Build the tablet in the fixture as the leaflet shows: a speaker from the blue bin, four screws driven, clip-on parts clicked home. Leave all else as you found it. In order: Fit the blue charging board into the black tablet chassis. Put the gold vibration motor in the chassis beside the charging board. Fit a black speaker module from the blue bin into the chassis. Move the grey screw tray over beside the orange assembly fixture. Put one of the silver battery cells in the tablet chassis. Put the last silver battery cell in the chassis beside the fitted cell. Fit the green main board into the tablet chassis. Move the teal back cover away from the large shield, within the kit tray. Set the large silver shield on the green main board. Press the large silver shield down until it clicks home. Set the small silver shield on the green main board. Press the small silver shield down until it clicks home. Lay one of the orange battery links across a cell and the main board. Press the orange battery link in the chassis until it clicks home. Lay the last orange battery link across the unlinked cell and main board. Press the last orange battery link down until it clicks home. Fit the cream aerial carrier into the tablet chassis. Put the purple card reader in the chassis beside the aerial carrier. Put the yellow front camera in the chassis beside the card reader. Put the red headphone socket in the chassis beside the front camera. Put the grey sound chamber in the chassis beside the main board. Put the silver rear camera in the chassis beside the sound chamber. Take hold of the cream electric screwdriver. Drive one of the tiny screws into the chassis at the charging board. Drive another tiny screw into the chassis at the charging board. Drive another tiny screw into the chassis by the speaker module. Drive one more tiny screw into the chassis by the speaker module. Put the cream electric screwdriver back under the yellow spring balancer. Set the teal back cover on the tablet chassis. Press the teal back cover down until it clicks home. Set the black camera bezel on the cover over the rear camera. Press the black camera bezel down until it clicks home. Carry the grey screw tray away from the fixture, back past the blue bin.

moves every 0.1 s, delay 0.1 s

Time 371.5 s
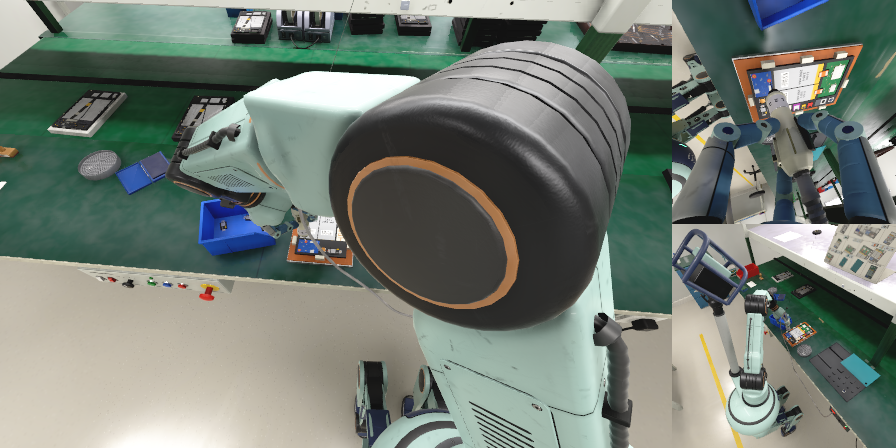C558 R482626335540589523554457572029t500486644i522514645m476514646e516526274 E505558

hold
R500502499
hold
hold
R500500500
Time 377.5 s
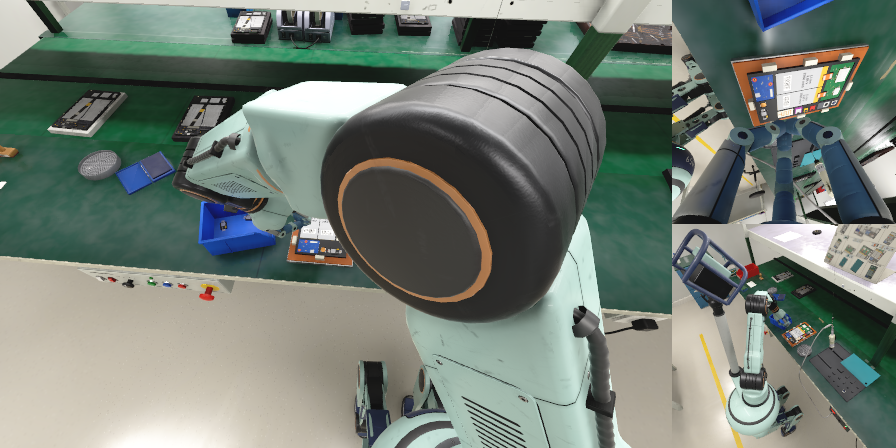C558 R483629335540589523554457572000t500495646i507505647m492505647e515527275 E505558

Ri496498498
hold
Ri496498498
Rm504498498
hold
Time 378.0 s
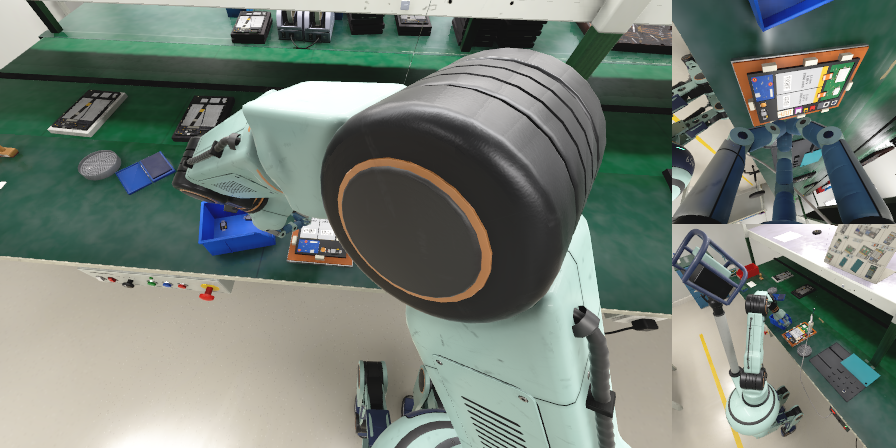C558 R483629335540589523554457572000t500495646i508505647m492505646e515527275 E505558

Rt500502498
hold
hold
hold
hold
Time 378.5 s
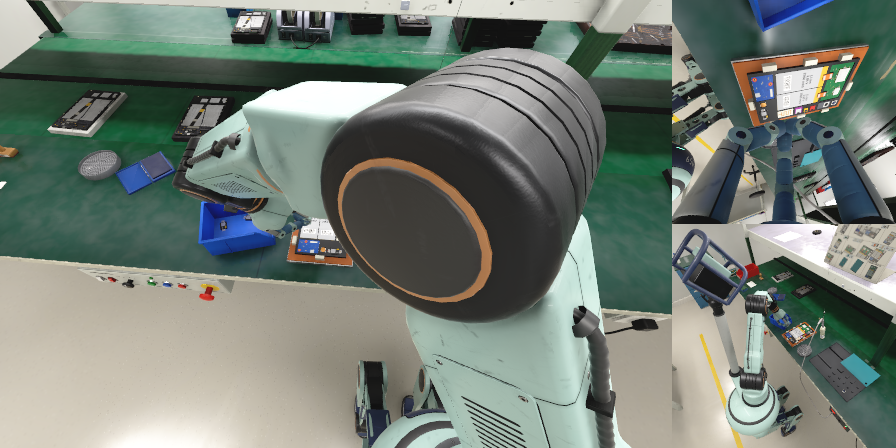C558 R483629335540589523554457572000t500495646i507505647m492505646e515527275 E505558

hold
hold
hold
hold
hold
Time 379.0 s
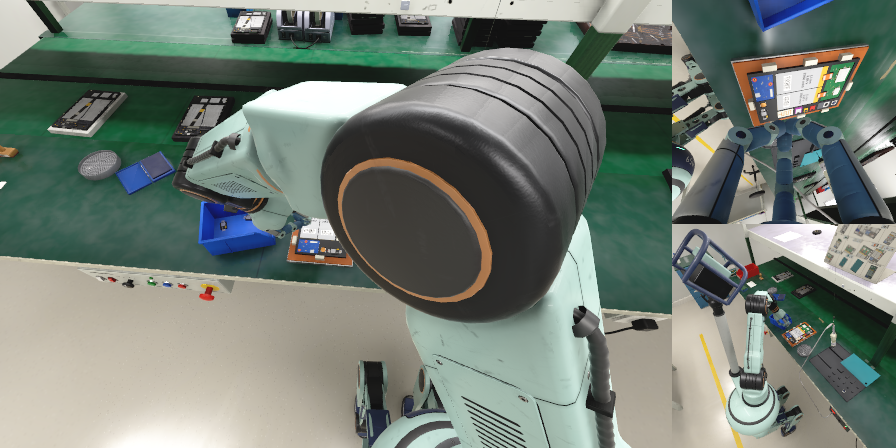C558 R483629335540589523554457572000t500495646i507505647m492505646e515527275 E505558

hold
hold
hold
hold
hold
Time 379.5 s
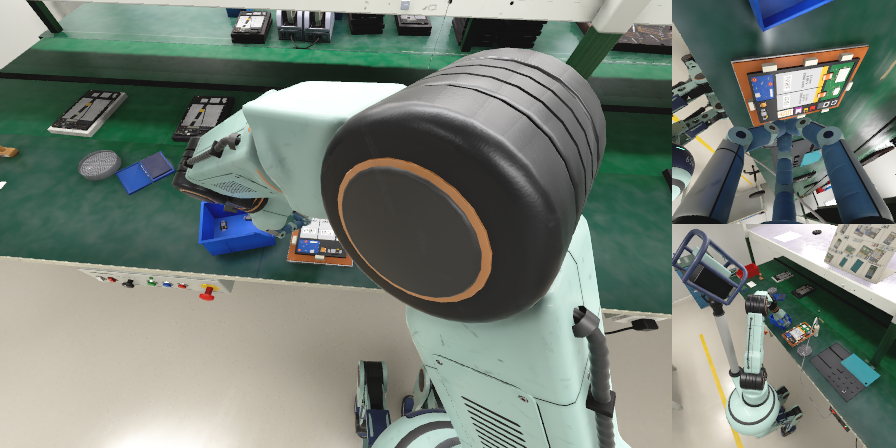C558 R483629335540589523554457572000t500495646i507505647m492505646e515527275 E505558

hold
hold
hold
hold
hold
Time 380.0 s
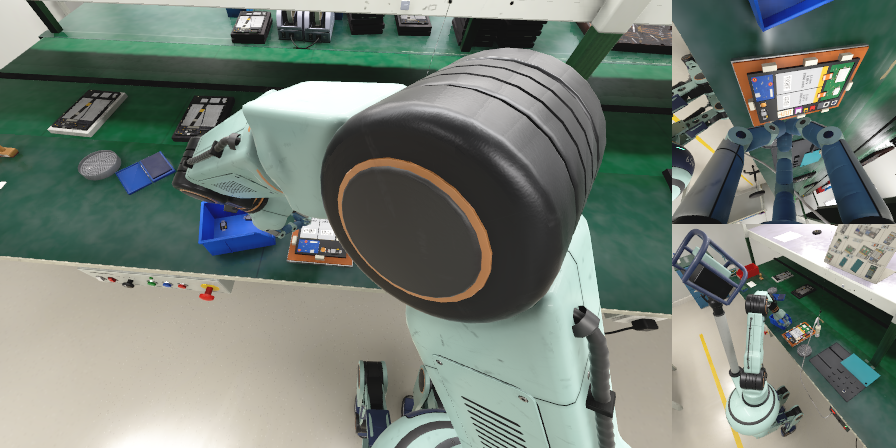C558 R483629335540589523554457572000t500495646i507505647m492505646e515527275 E505558

hold
hold
hold
hold
hold
